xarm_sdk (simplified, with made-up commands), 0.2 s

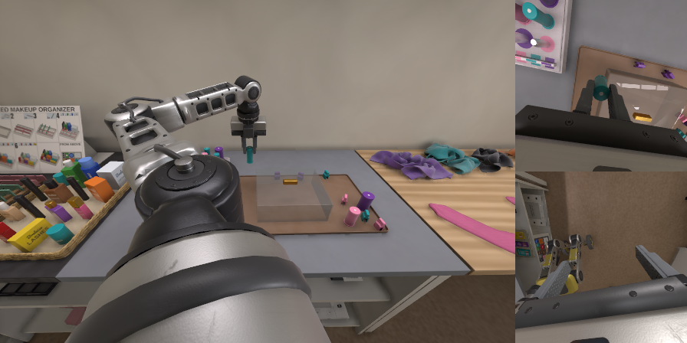R 281 -412 1223, 0 0 -100, 0 -100 0, 110. L 219 616 973, 4 14 -99, 95 -31 0, 24. Base. Head 71 36. Camera 68 83 1272, 26 77 -58, 95 -32 0
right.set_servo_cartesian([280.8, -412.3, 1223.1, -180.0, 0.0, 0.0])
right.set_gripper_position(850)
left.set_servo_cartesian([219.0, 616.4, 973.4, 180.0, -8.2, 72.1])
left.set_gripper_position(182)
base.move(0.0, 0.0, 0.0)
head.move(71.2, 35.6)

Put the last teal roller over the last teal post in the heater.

right.set_servo_cartesian([280.9, -412.3, 1223.3, -180.0, 0.0, 0.0])
left.set_servo_cartesian([171.4, 641.0, 974.4, 180.1, -8.3, 72.2])
left.set_gripper_position(0)
base.move(0.1, 0.0, 0.0)
